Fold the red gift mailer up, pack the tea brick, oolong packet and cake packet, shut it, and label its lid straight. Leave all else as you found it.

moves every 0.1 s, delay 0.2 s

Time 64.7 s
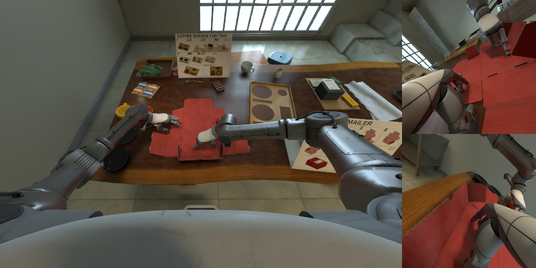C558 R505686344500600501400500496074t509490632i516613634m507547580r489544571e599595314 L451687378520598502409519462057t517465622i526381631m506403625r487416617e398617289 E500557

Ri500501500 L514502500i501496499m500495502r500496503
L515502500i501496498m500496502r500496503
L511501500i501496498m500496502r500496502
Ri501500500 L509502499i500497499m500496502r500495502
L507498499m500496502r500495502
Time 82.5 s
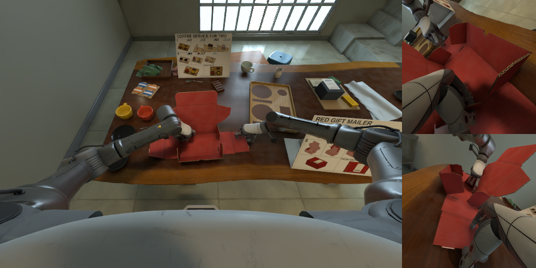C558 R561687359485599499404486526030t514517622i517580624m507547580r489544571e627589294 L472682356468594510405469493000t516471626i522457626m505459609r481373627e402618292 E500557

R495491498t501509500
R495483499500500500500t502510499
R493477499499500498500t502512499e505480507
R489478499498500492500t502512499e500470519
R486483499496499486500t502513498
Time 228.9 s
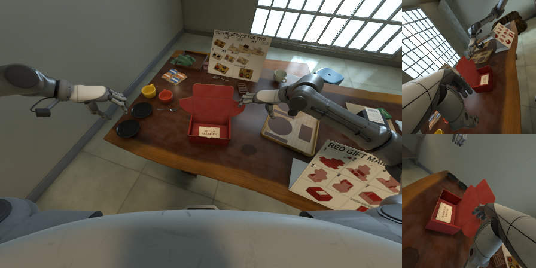C558 R568631364500599512414494551104t506470623i525631622m506631623r489632619e640586277 L419607341516598507411517458049t513482634i525417636m507417635r488416631e348531257 E500557

R547481497499517501500
R547482497499517500500
R548483497499518500500
R547483497498518501500
R548483497498518501500
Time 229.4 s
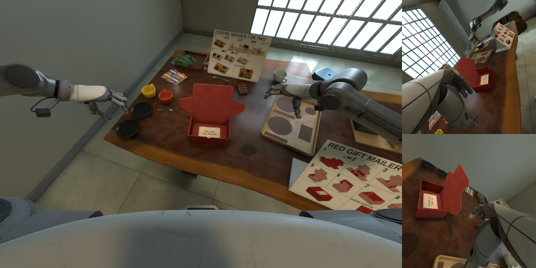C558 R591622363501599510433493574104t506470623i525631622m506631623r489632619e649575263 L419607341516598507411517458049t513482634i525417636m507417635r488416631e348531257 E500557

R548484497499517500500
R548485497499517500500
R548486497499518501500
R548487497499518501500
R549487497499518500500
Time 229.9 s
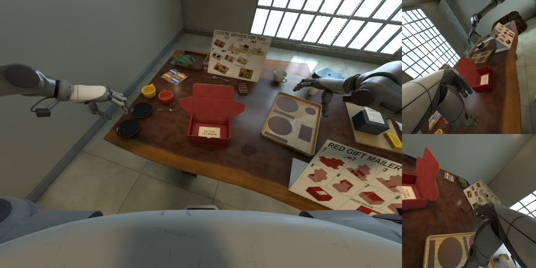C558 R619613362502600507464495593104t506470623i525631622m506631623r489632619e654564252 L419607341516598507411517458049t513482634i525417636m507417635r488416631e348531257 E500557

R549488497498517500500
R549489497498517500500
R549490497499518500500
R550492496499518500500
R550493496499518500500
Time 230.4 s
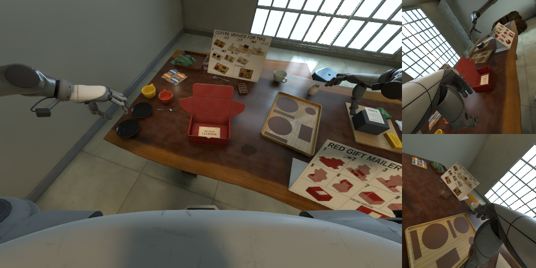C558 R645607361501600503496497600104t506470623i525631622m506631623r489632619e656555246 L419607341516598507411517458049t513482634i525417636m507417635r488416631e348531257 E500557

R550494497499517500500
R549495497499517500500
R549497497499518501500
R540498497499514500500
R521499497499507499500
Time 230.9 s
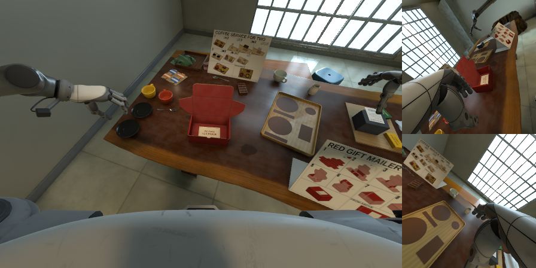C558 R672604360500600501529499596104t506470623i525631622m506631623r489632619e656553246 L419607341516598507411517458049t513482634i525417636m507417635r488416631e348531257 E500557

hold
hold
hold
hold
hold
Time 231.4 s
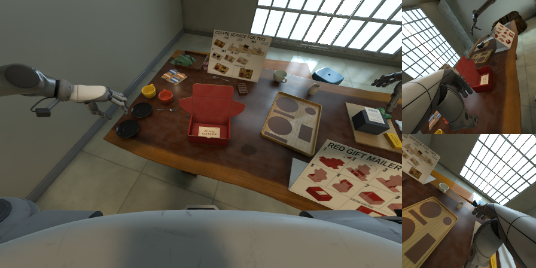C558 R681604359500600500538500593104t506470623i525631622m506631623r489632619e655553248 L419607341516599507411517458049t513482634i525417636m507417635r488416631e348531257 E500557

R498499499
hold
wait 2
B500499500
B498496502
B496490504
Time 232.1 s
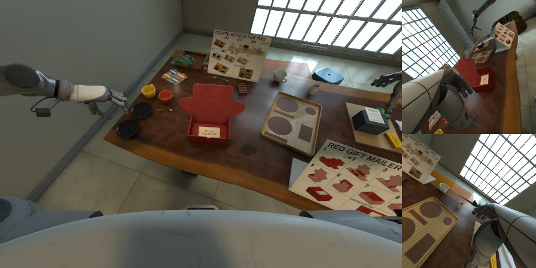C558 R680604359500600500538500593104t506470623i525631622m506631623r489632619e655553248 L419607341516599507411517458049t513482634i525417636m507417635r488416631e348531257 E500557

B495485505
B493479507
B491474509
R501500499 B489468511
B488464512
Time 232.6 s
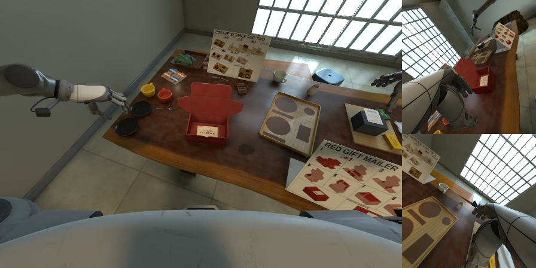C558 R680603359500600500538500593104t506470623i525631622m506631623r489632619e656553248 L419608341516598507411517458049t513482634i525417636m507417635r488416631e349531257 E500557

B486459514
B485455516
B483450517
B482446518
B481442520
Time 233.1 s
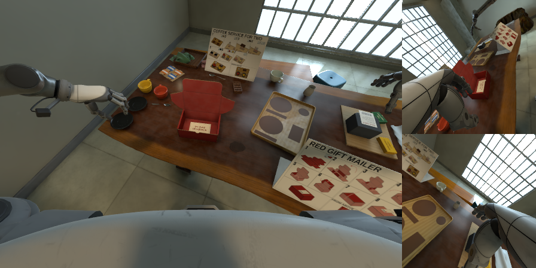C558 R680603359500600500538500593104t506470623i525631622m506631623r489632619e656553248 L419608341516598507411517458049t513482634i525417636m507417635r488416631e349531257 E500557

B480439521
R501500499 B479437522
B478434523
B477433523
B477431523
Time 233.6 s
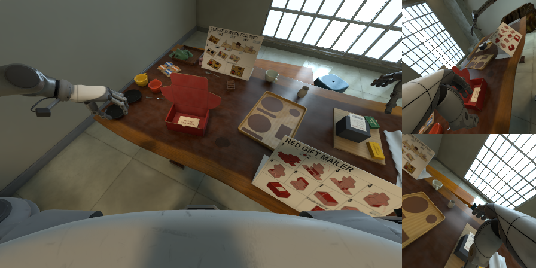C558 R680603359500600500538500593104t506470623i525631622m506631623r489632619e659553248 L419608341516598507411517458049t513482634i525417636m507417635r488416631e352531255 E500557

B477430524
B477429525
B476428525
B476429524
B477429524
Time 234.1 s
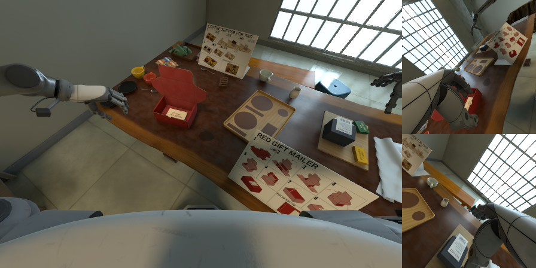C558 R680603360500600500538500593104t506470623i525631622m506631623r489632619e656554248 L419608341516598507411517458049t513482634i525417636m507417635r488416631e348531257 E500557

B477431524
B477432524
B478434523
B479435522
B480438521
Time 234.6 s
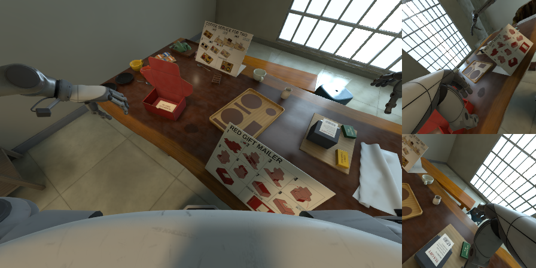C558 R680604360500600500538500593104t506470623i525631622m506631623r489632619e655554248 L418607341516599507411517458049t513482634i525417636m507417635r488416631e348531257 E500557

B481442520
B482446519
B483450518
B484453516
B485458514
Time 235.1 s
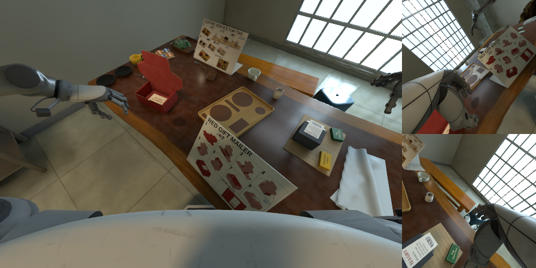C558 R680604360500600500538500593104t506470623i525631622m506631623r489632619e655554248 L418607341516599507411517458049t513482634i525417636m507417635r488416631e347531257 E500557

B487463513
B489467511
B491472510
B492478508
B494483506
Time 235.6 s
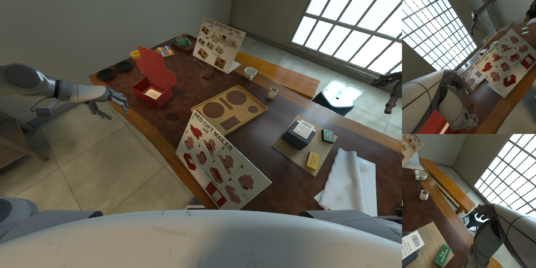C558 R680604360500600500538500593104t506470623i525631622m506631623r489632619e656554248 L418607341516599507411517458049t513482634i525417636m507417635r488416631e349531257 E500557

B496488504
hold
hold
hold
hold
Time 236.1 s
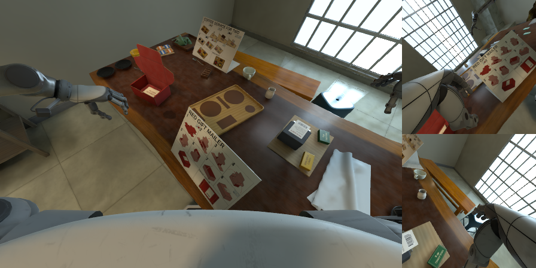C558 R680604360500600500538500593104t506470623i525631622m506631623r489632619e655553248 L418607341516599507411517458049t513482634i525417636m507417635r488416631e348531257 E500557

hold
hold
hold
hold
hold
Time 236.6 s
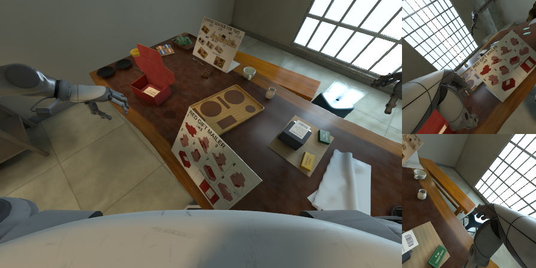C558 R680604359500600500538500593104t506470623i525631622m506631623r489632619e655553248 L419607341516599507411517458049t513482634i525417636m507417635r488416631e348531257 E500557

hold
Rt500503502i500497503m500499501r500497501
Rt501509505i500490508m501494505r498477505
Rt502515508i501487510m501488509r498429492
Rt502517507i501484509m501486510r500419465
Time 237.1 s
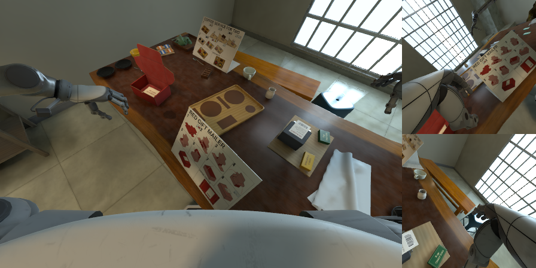C558 R680604359500600500538500593104t506470624i525631623m506631623r489632619e656554248 L419607341516599507411517458049t513482634i525417636m507417635r488416631e348531257 E500557

Rm500487508r503441448
hold
Rt500502501
Rr500500495
R500504499t500502501i500498501m500498500r500500498
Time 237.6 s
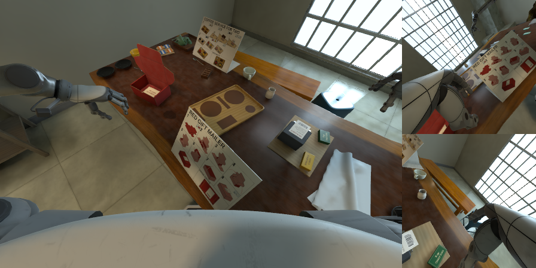C558 R680604359500600500538500593104t509490633i526612634m507614635r489544577e655553248 L419607341516599507411517458049t513482634i525417636m507417635r488416631e348531257 E500557

R500523499
R501543500
R501553501
R501553501
R501553500
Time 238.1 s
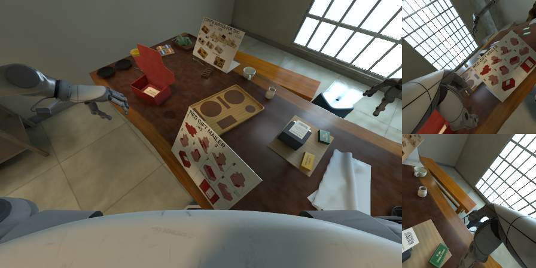C558 R681613360500600500538500593103t509492634i526611635m507611635r489543571e655560249 L419607341516598507411517458049t513482634i525417636m507417635r488416631e348531257 E500557

R501553500
R501552500
R501552500
R501553501
R501547501
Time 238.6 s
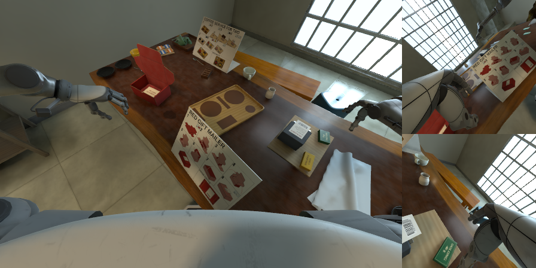C558 R681642361500600500538500593103t509492634i526610635m507611635r489543571e650578252 L418607341516599507411517458049t513482634i525417636m507417635r488416631e348531257 E500557

R501528499
R500508498
R500499498
hold
R500502499
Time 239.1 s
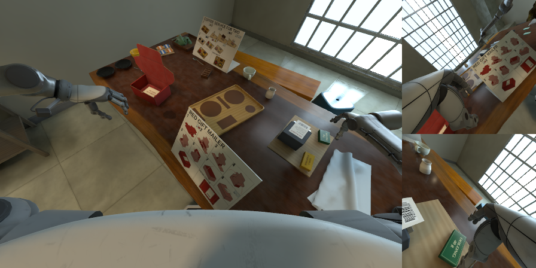C558 R682661361500600500538500593103t509492634i526610635m507611635r489543571e645589256 L418607341516599507411517458049t513482634i525417636m507417635r488416631e348531257 E500557

R500516500
R500530499500501500500
R500537499
R500535499500501500500
R499527499
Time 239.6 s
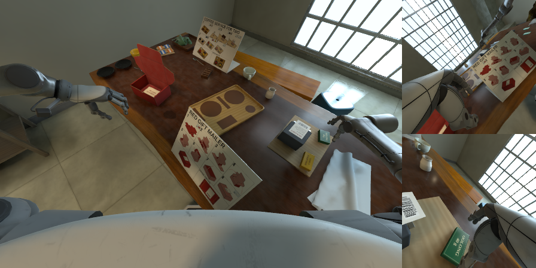C558 R682668361500600500538500592103t509492634i526610635m507611635r489543571e643593258 L419607341516599507411517458049t513482634i525417636m507417635r488416631e348531257 E500557

R499517499
R500508498
hold
hold
hold
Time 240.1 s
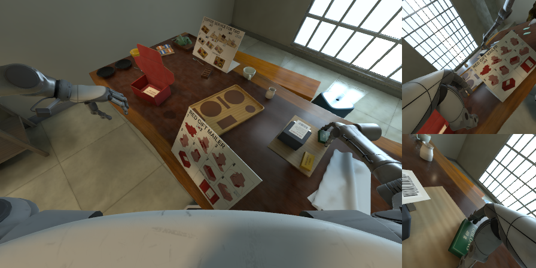C558 R682681361499600500539501592103t509492634i526610635m507611635r489543571e638599263 L419607341516599507411517458049t513482634i525417636m507417635r488416631e348531257 E500557

hold
Ri500498500m500498500
Rt501504500i500495500m500495500
Rt501507500i500492500m500492500
Rt502510500i500490500m500490500
Rt502510500i500490500m500489500
Rt502510500i500489500m500489500
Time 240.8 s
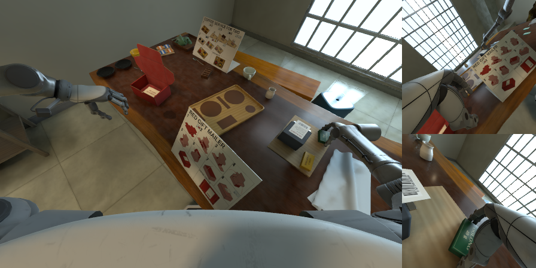C558 R682681361500600500539500592090t510498634i526603636m507605635r489543571e637599263 L419607341516599507411517458049t513482634i525417636m507417635r488416631e348531257 E500557

Rt500501500i500501500m500500499
Rt500511501i499498501m500498500r500500499
Rt501520501i499495501m500494500r500500497
Rt501524500i499489501m500489500
Rt501522500i499488500m500488499r500500497
